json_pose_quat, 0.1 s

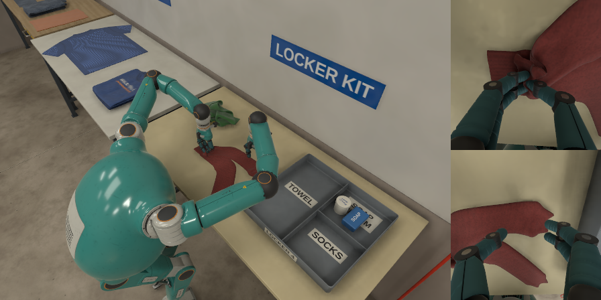R 559 -9 866, 0 1 -100, 19 -98 -1, 60, tips 0 -39 146, 12 38 146, -12 38 147. L 414 203 822, 0 -1 -100, 27 -96 1, 0, tips 0 9 145, 12 -2 147, -12 -2 146. Base. Camera 38 -748 1856, 31 62 -72, 88 -48 -3
{"right": {"position": [0.559, -0.009, 0.866], "rotation": [0.004, -0.995, -0.095, 0.000], "gripper": 0.060, "thumb": [0.000, -0.039, 0.146], "index": [0.012, 0.038, 0.146], "middle": [-0.012, 0.038, 0.147]}, "left": {"position": [0.414, 0.203, 0.822], "rotation": [0.005, 0.991, 0.135, 0.002], "gripper": 0.000, "thumb": [0.000, 0.009, 0.145], "index": [0.012, -0.002, 0.147], "middle": [-0.012, -0.002, 0.146]}, "base": [0.000, 0.000, 0.000]}

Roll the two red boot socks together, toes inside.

{"right": {"position": [0.560, -0.008, 0.844], "rotation": [0.003, -0.995, -0.095, 0.001], "gripper": 0.052, "thumb": [0.000, -0.034, 0.146], "index": [0.012, 0.033, 0.146], "middle": [-0.012, 0.033, 0.147]}, "left": {"position": [0.414, 0.203, 0.820], "rotation": [0.003, 0.991, 0.134, 0.001], "thumb": [0.000, -0.018, 0.129], "index": [0.012, 0.020, 0.135], "middle": [-0.012, 0.018, 0.134]}}
